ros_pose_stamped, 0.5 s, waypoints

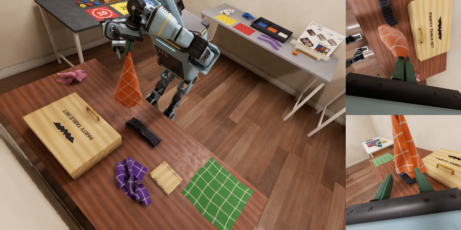R 439 -81 311, 49 85 -21, 87 -50 0, 50. L 527 43 454, 26 1 -97, 85 -47 22, 2. Base. Camera 1074 667 1005, -57 -29 -76, -63 75 19
right_pose: {position: {x: 0.4386, y: -0.0808, z: 0.3113}, orientation: {x: -0.674, y: -0.387, z: -0.544, w: 0.316}}
right_gripper: {position: 0.0497}
left_pose: {position: {x: 0.5271, y: 0.0434, z: 0.4535}, orientation: {x: 0.850, y: 0.510, z: 0.112, w: 0.064}}
left_gripper: {position: 0.0018}
base: {forward: 0.0000, left: 0.0000, turn_left: 0.000}

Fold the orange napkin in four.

right_pose: {position: {x: 0.4386, y: -0.0807, z: 0.3114}, orientation: {x: -0.674, y: -0.387, z: -0.544, w: 0.316}}
left_pose: {position: {x: 0.5309, y: 0.0468, z: 0.4533}, orientation: {x: 0.854, y: 0.508, z: 0.116, w: 0.006}}
left_gripper: {position: 0.0000}
base: {forward: 0.0000, left: -0.0002, turn_left: 0.000}
